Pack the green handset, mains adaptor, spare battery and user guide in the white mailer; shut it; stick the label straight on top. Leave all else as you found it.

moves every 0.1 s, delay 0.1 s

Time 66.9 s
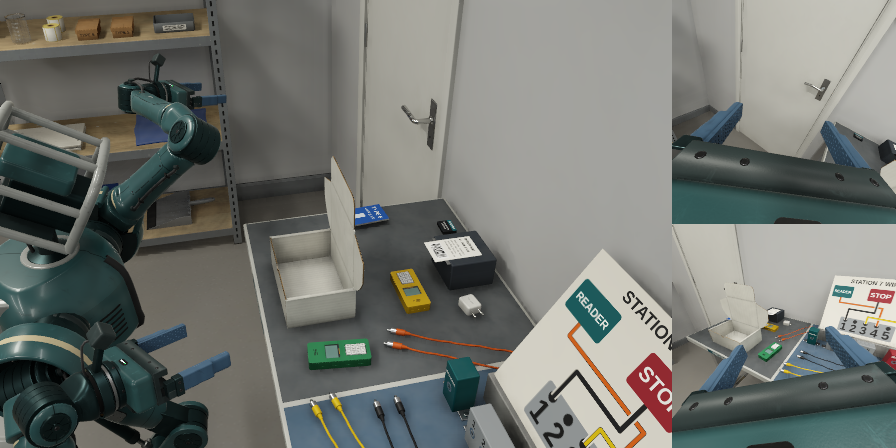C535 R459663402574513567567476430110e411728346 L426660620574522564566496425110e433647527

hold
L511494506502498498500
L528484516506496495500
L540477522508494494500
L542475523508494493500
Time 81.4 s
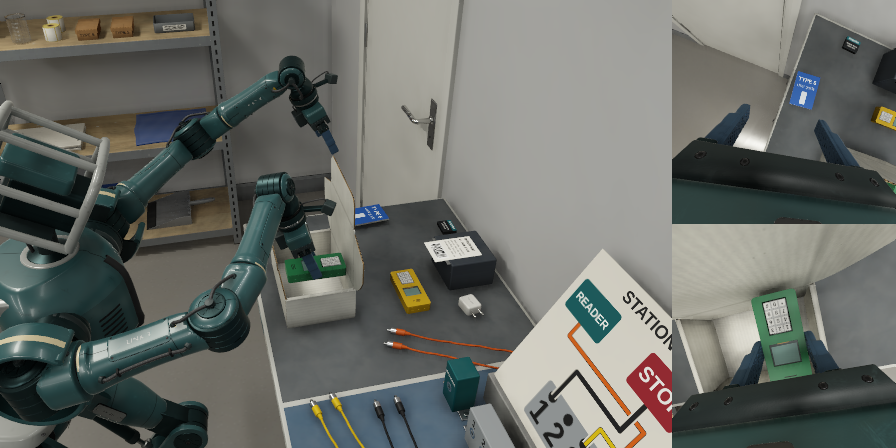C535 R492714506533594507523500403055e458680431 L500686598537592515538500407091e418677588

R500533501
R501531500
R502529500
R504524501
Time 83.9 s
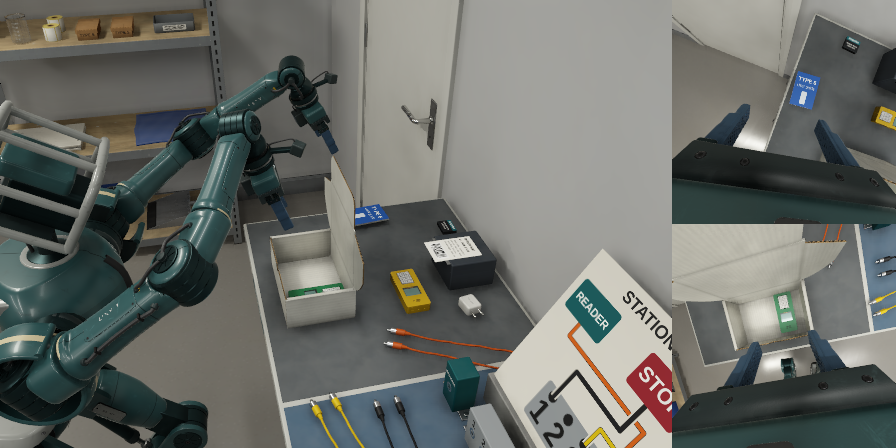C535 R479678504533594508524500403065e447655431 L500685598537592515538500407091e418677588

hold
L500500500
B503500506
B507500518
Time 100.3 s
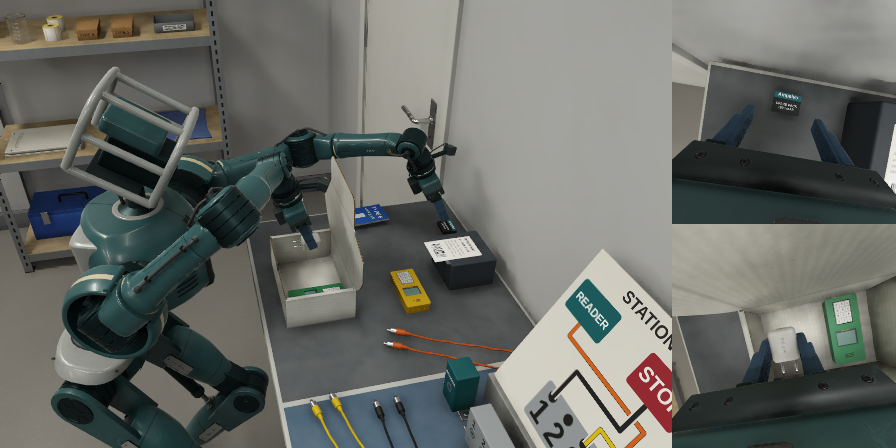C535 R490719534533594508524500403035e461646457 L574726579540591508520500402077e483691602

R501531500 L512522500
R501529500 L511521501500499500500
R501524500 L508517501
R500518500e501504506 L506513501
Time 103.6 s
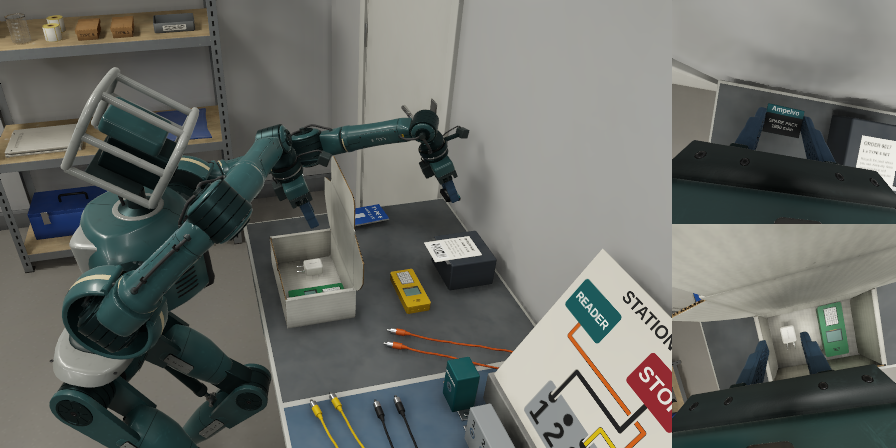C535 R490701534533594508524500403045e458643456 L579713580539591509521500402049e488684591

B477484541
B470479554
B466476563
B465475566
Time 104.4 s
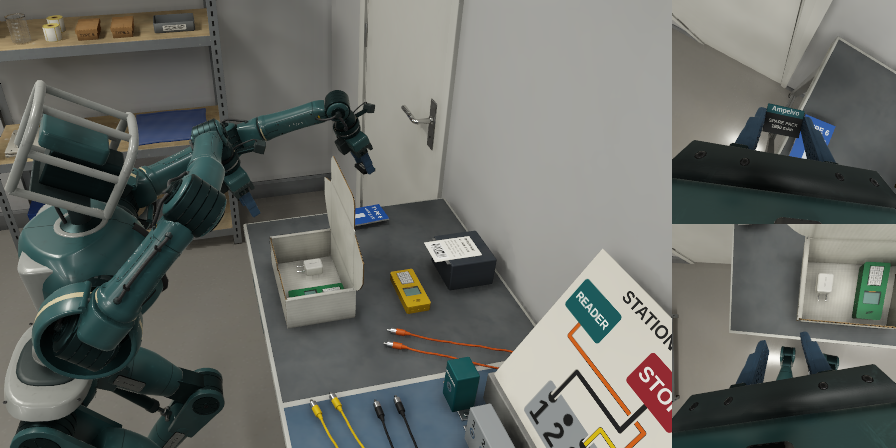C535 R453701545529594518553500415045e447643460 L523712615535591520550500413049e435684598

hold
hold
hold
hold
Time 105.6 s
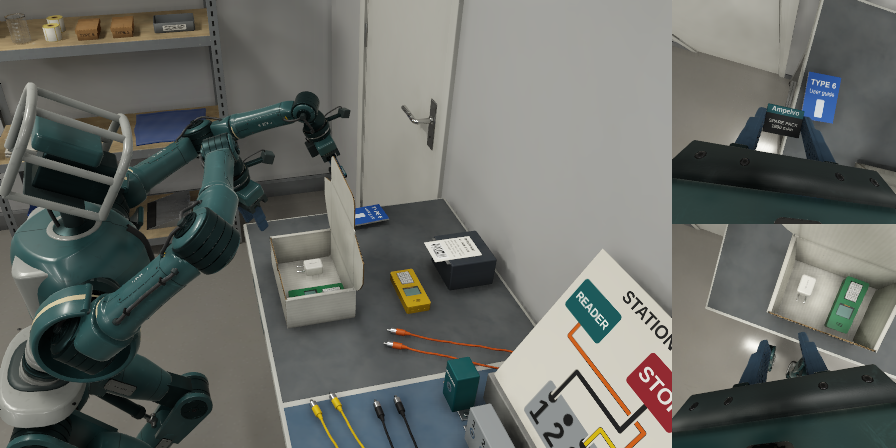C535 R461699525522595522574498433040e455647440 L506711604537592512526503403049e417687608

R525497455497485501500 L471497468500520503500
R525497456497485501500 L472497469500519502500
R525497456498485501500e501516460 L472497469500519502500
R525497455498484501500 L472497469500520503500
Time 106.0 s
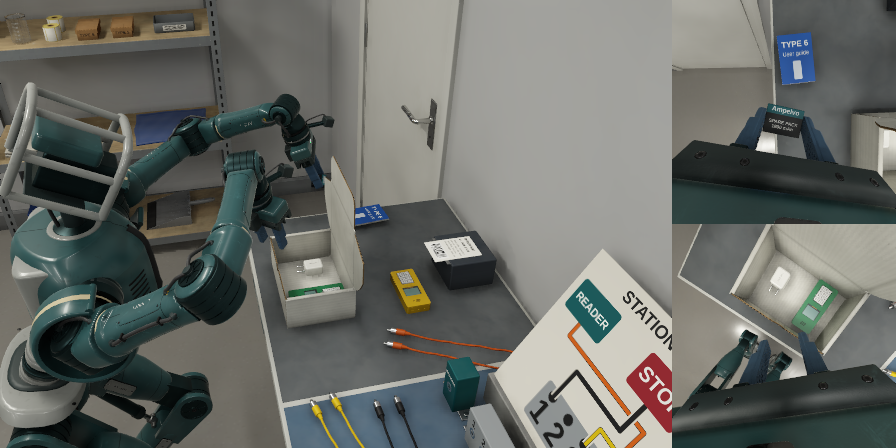C535 R472697506516596523588497452040e459654420 L494710590537593503497504400049e410688613

R525496455497484501500 L472497469500520503500
R525496456497485501500 L474498469500519503500
R526497457497484501500 L477498468500519502500
R529497458497483501500 L481498467501520502500
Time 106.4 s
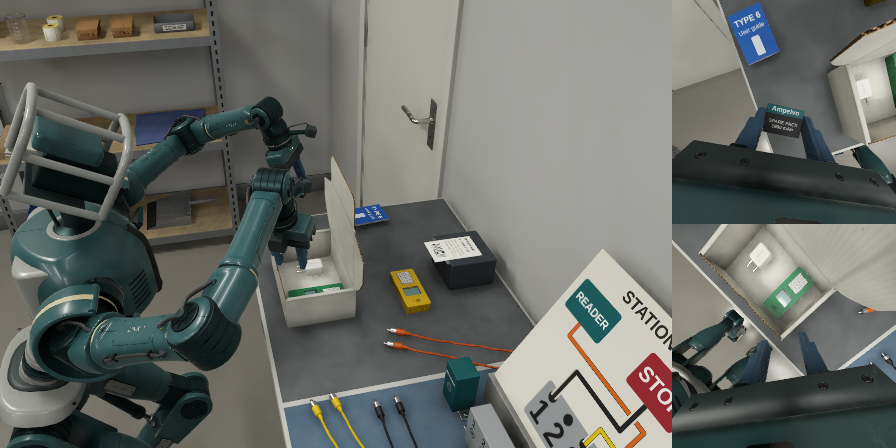C535 R484696486509597523597498474040e458662405 L482708577533594493468504405049e406689616

R533497463497483501500 L485499466501519503500
R537498470497483500500 L490499465500519503500
R542499483497483500500e509501515 L494500465500519502500
R546499494497483501500e514498530 L497501465501519502500
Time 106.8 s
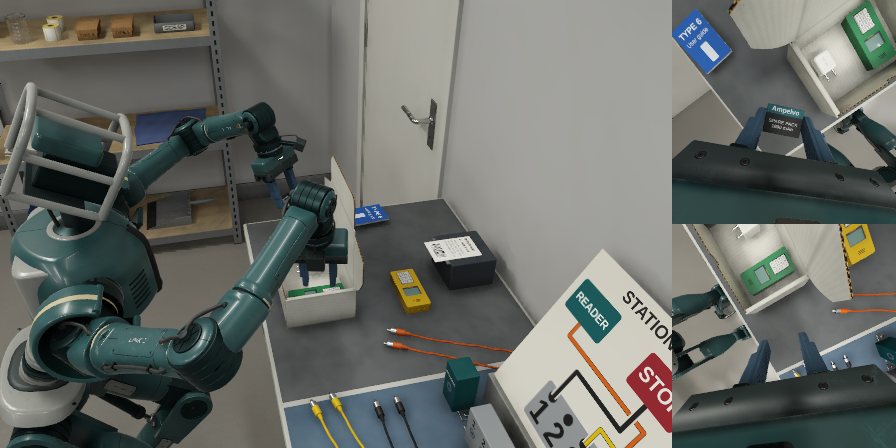C535 R499694472502598521600498500040e459668400 L476708561527595485442504419049e409688614

R548499503497484500500e517498542 L502502464501519502500
R545501508497486500500e516499549 L506503464500518502500
R529501508498491500500 L510503463500518502500
L512503462500519501500
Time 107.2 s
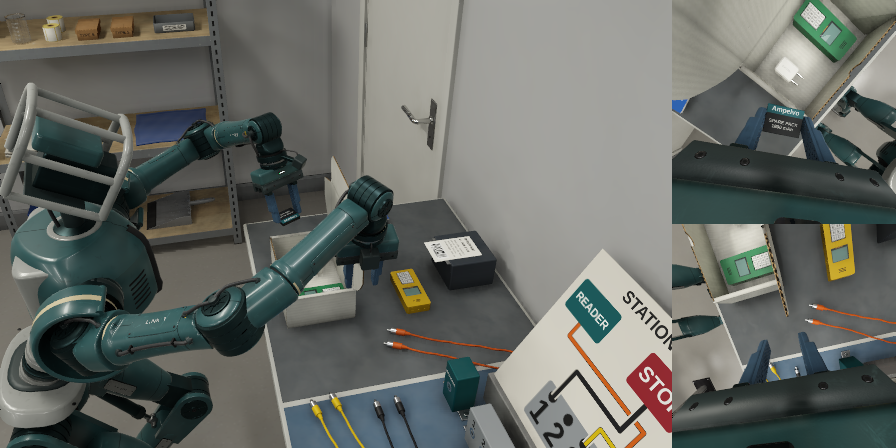C535 R518694473495598517597501522040e465667417 L478709546519596479421502438049e419688607

L513503461501519501500
L513503461501519501500
R501499501500500499500 L513503464500518502500
L511503467500516501500
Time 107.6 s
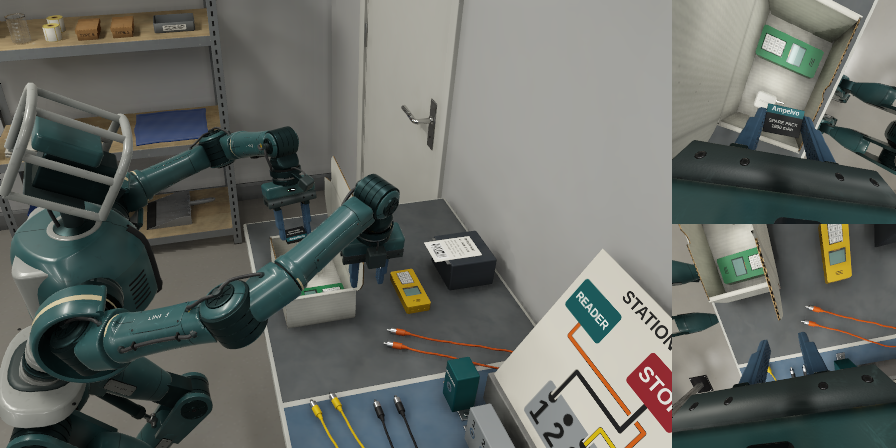C535 R519694473495598517597500524040e466667421 L483710529510597476407501464049e431687595

L507502477500510500500
L504500489500505500500
R499500501 L502499497
hold
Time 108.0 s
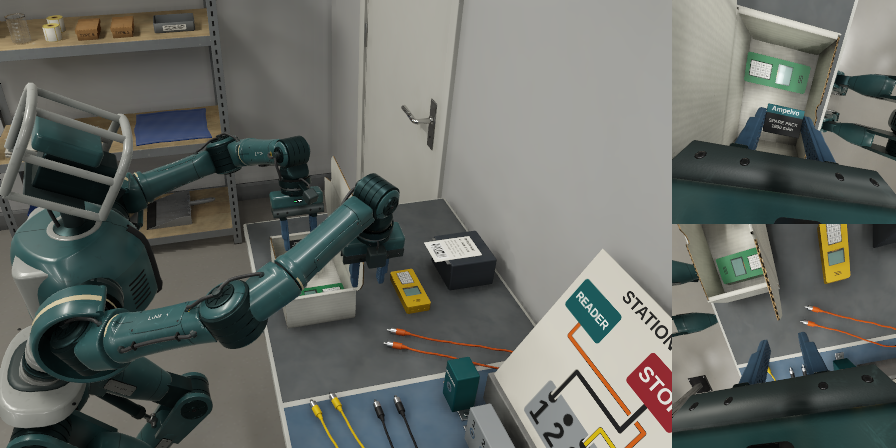C535 R519694474496599517597500524040e466667421 L486711520506597475403500477049e437687586

L500500500
hold
hold
L505515496500499500500
L509529493e503510498
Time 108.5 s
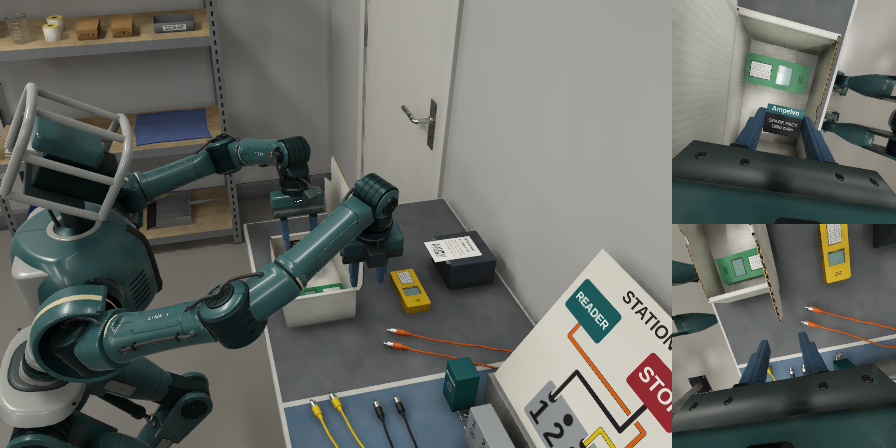C535 R519694474496598517597500524040e466667421 L486711520506597475403500477049e437687586

L508534495500499500500
L504532499
L502531501
L501529501
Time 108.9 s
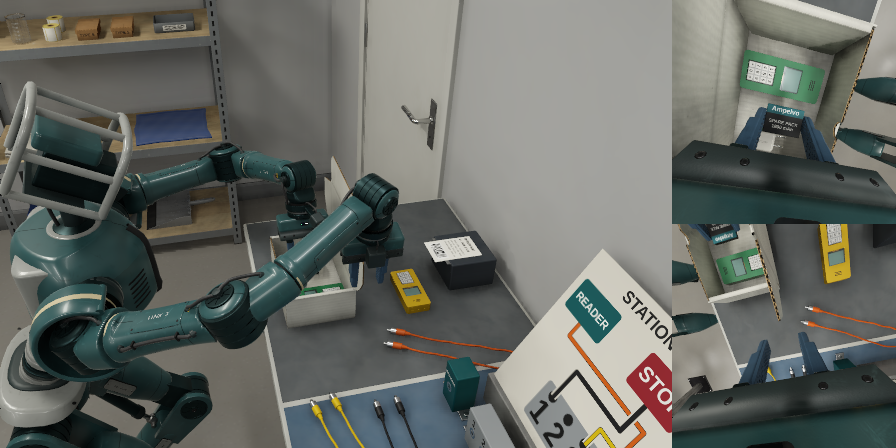C535 R519694474496598517597500524040e466667420 L489726518506597475403500475049e438692586

L501524500
L500518500500500500511
L500509500
L500503500
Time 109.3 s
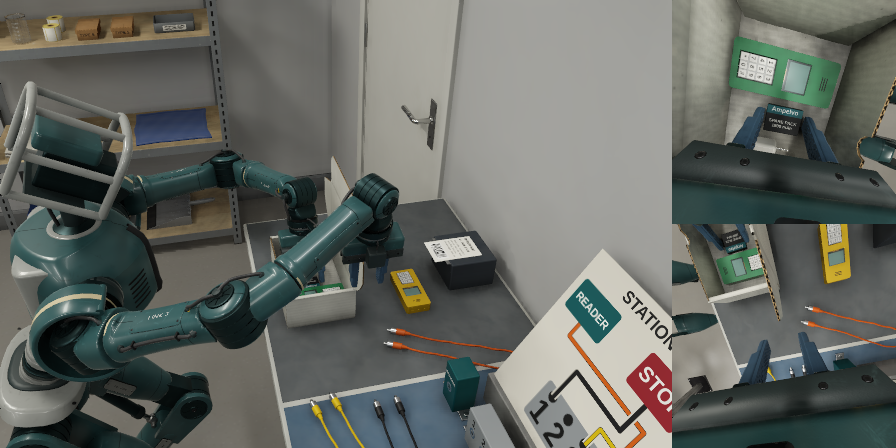C535 R519694474496598517597500524040e466667420 L489735518506597475403500475058e437698587

hold
hold
hold
L497479500
L494460499500500500517
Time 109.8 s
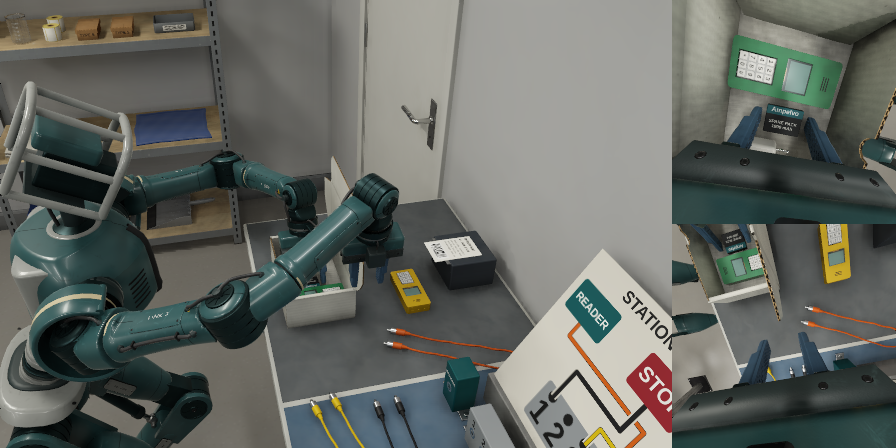C535 R519694474496598517597500524040e466667420 L489736518506597475403500475060e437698587

L492452499500499500500
L492455503500498500540
L489461515500494500535
L485468527500488499500
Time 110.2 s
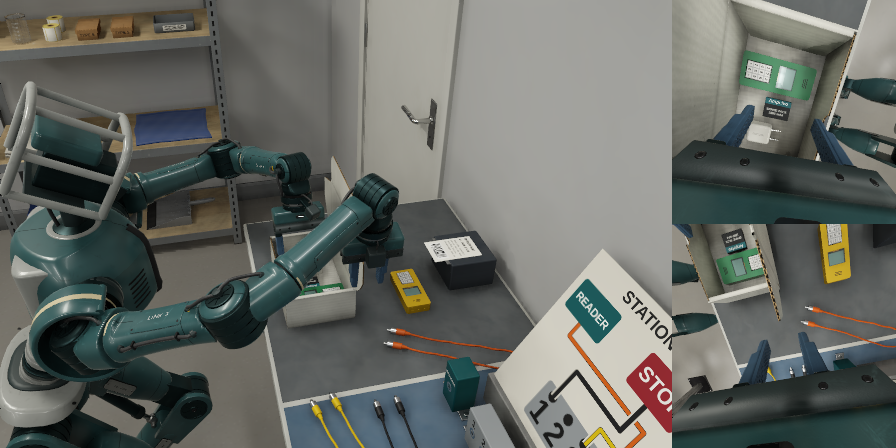C535 R519694474496598517597500524040e466667420 L487717519507597475403500474084e437689586

L480479535500485497500
R500500500 L476489537501483497500
L476495539501482497500
L479497539500482497500
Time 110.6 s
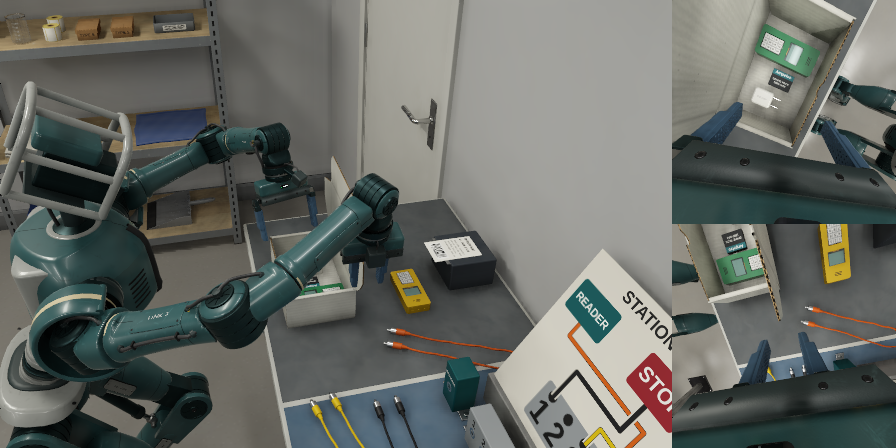C535 R519694474496598517597500524040e466667420 L478707533516596478411504454110e427685598

L484499540500482498500
L488500542500482499500
L493501544500482500500
L498503545499483500500
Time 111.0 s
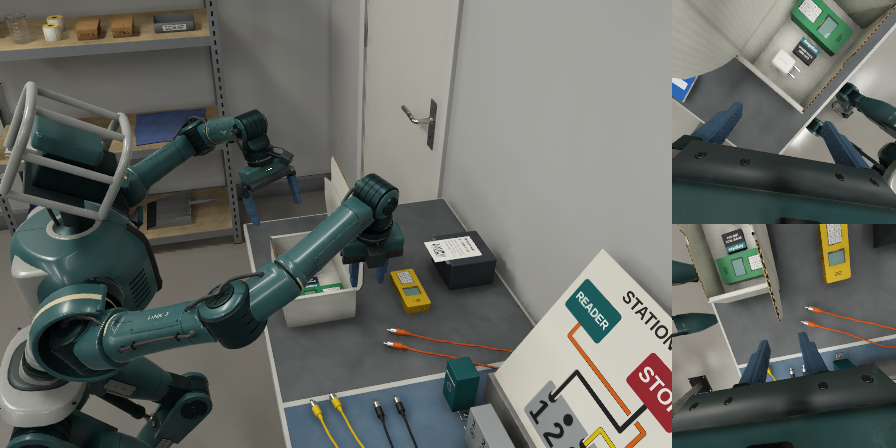C535 R519694474496598517597500524040e466667420 L471706550525595483428507431110e414686611

L506504545498483501500
L513505545498482501500
L519505543498482501500
L524505541498482501500
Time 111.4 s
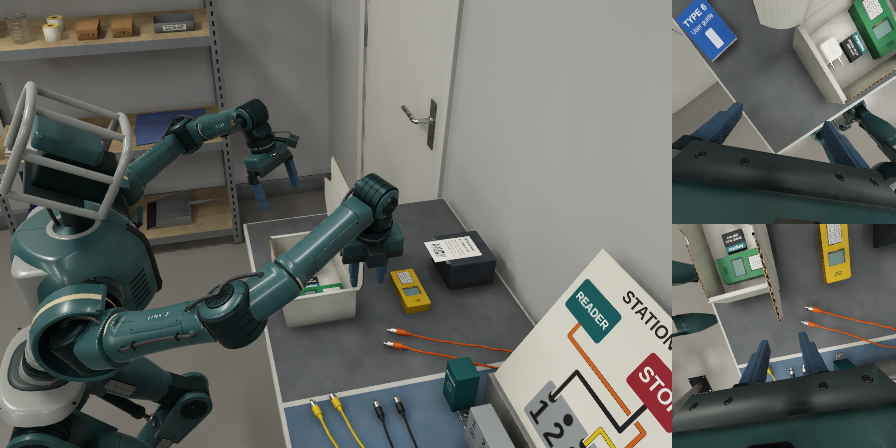C535 R519694474496598517597500524040e466667420 L473708570528595488448504414110e404689617

L530504537498482500500
L534503532498482499500
L537501526499482499500
L540499520499482498500e522492486
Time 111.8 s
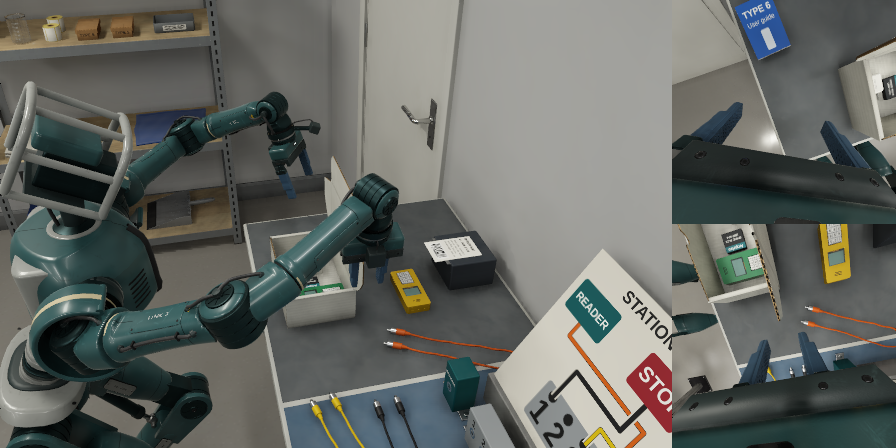C535 R519694474496598517597500524040e466667420 L485710587530595492474500404110e406690616

L542499513500482497500
L541501507501482497500
L539504501501482497500
L536509496501482496500
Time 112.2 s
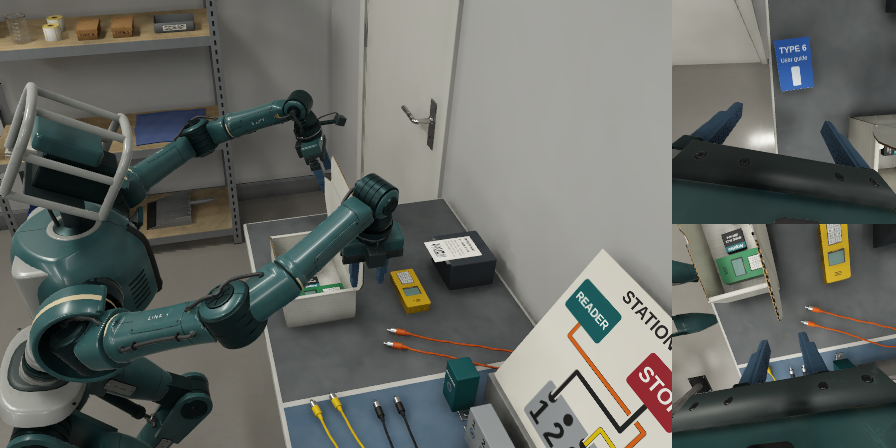C535 R519694474496598517597500524040e466667420 L502710594533595500501499400110e417687609

L530516489501483496500
L522521485501485497500
L513516488501490498500
L506507494
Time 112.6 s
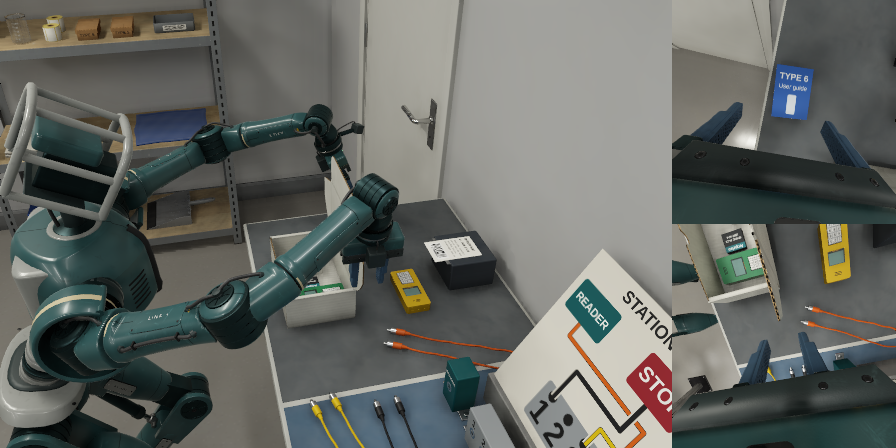C535 R519694474496598517597500524040e466667420 L515717590535593509526500404110e426688601

L502502497500499499500
hold
hold
L500500500
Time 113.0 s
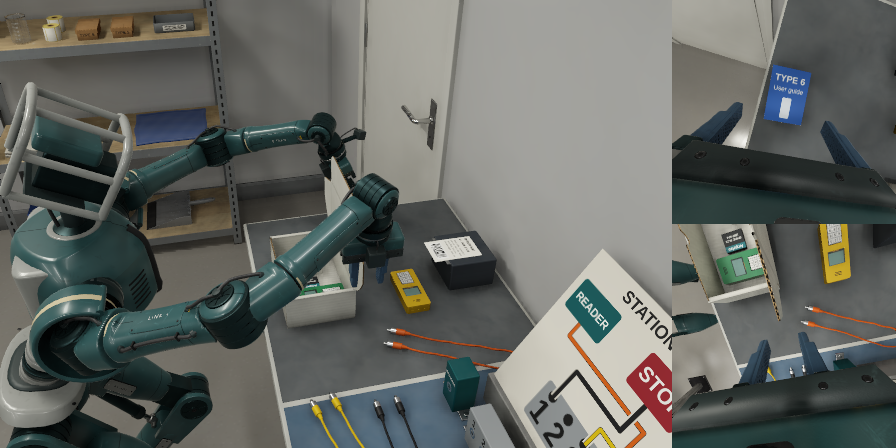C535 R519694474496598517597500524040e466667420 L517719589536593511530500405110e427689600

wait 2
L511515502500498500491
L521530504500497500500
L521535504
L515530504500499500500
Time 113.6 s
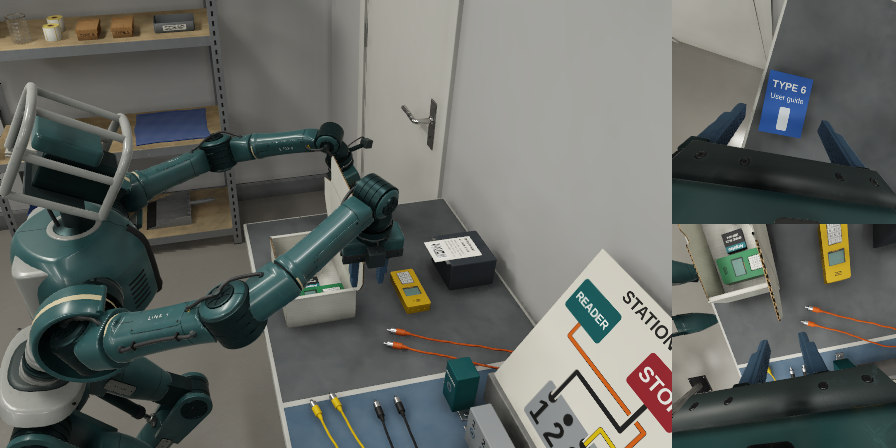C535 R519694474496598517597500524040e466667420 L522727590535593512533500405101e430691597

L509523503
L507517503
L504509502
hold
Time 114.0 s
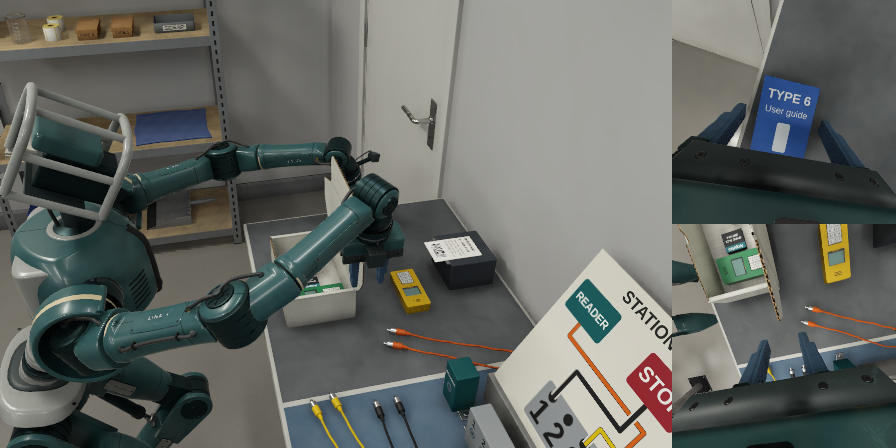C535 R519694474496598517597500524040e466667420 L526737591535593512533500406101e433696593

hold
L500500500500500500463
hold
hold
hold
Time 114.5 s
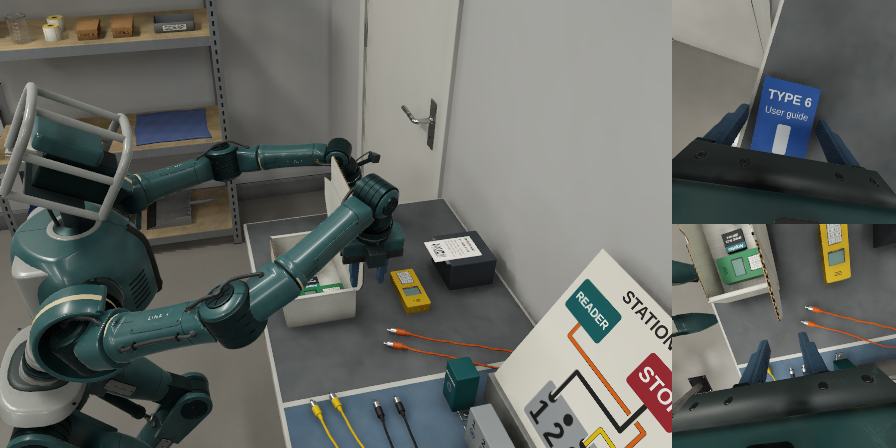C535 R519694474496598517597500524040e466667420 L526737591535593512533500406089e433696593

hold
hold
hold
hold
L499479500
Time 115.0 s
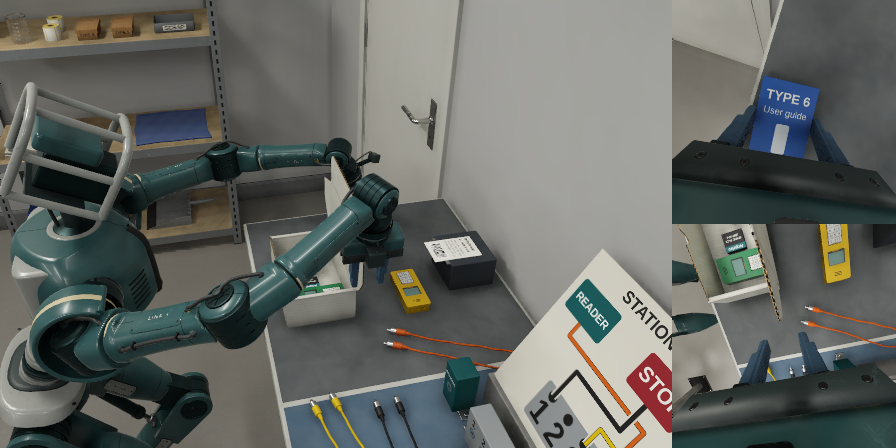C535 R519694474496598517597500524040e466667420 L526737591535593512533500406074e433696593

L497458500
L490450501
L481455503499501500500
L469463506497501500500
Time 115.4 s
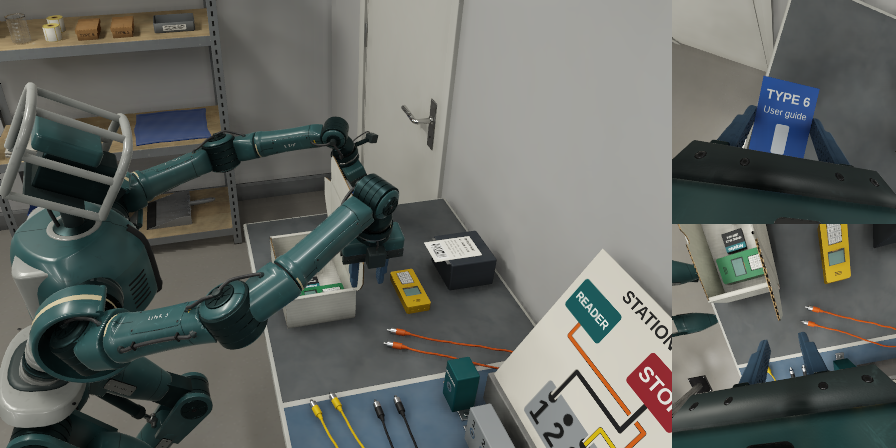C535 R519694473496598517597500524040e466667420 L523720591535593512533500406074e433689593

L458471506495502499500
L451481502494502499500
L447488497495502500500
L446493492496502501500
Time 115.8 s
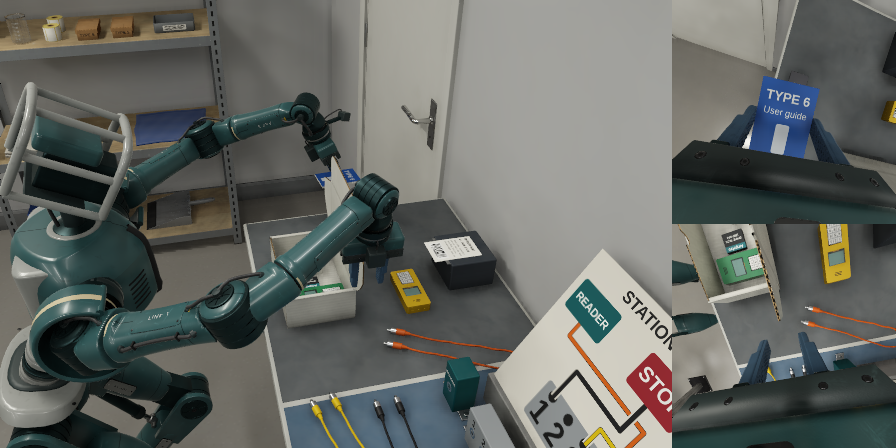C535 R519694474496598517597500524040e466667420 L505708593538592505530493405074e420686606

L447495487
L449496481
L454496473
L463497463500501502500
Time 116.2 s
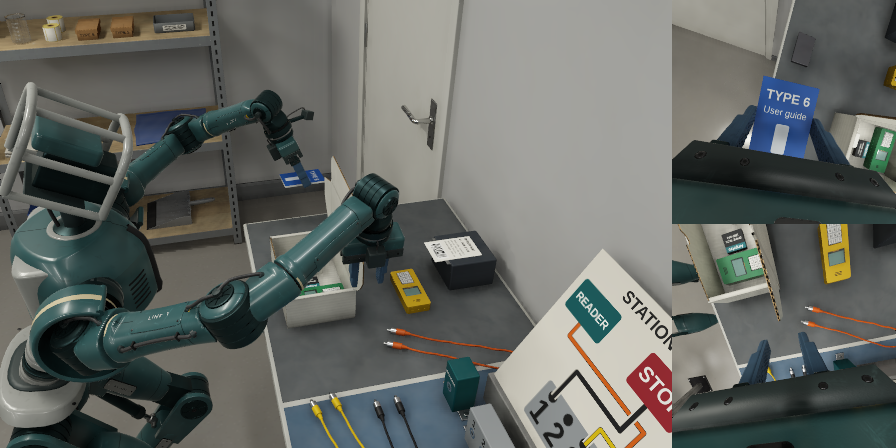C535 R519694474496598517597500524040e466667420 L482705586538593502529491405074e405688616

L473498454500501503500e507491495
L485498449500501503500e520486487
L496498446501501503500e530486481
L503499445501502503500e532480476
